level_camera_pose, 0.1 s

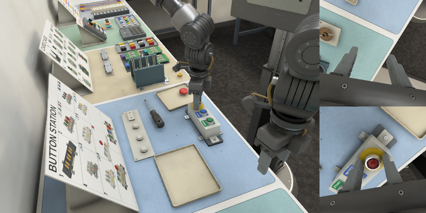R 103 541 688, 0 100 0, 31 0 95, 37. L 228 447 331, 0 100 0, 87 0 49, 56. Base. Camera 617, -5 62 78, 100 8 0
R526635422500600500531500595037 L557612333500600500587500549056 B500500500

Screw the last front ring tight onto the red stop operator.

R526635422500600500477500597036
